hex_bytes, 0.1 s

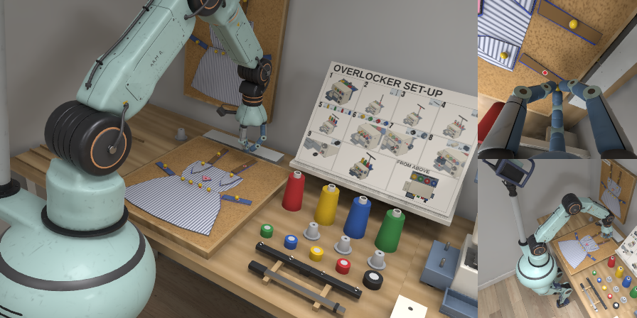R 88 609 1162, 4 100 3, 52 -5 85, 6, tips 0 -10 146, 11 5 146, -9 5 146. Base. Camera 668, 5 49 87, 100 -9 0

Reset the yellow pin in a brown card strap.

7F87957FF7D97F97FEFFF80080080080D80D8007F480D7FF800800800
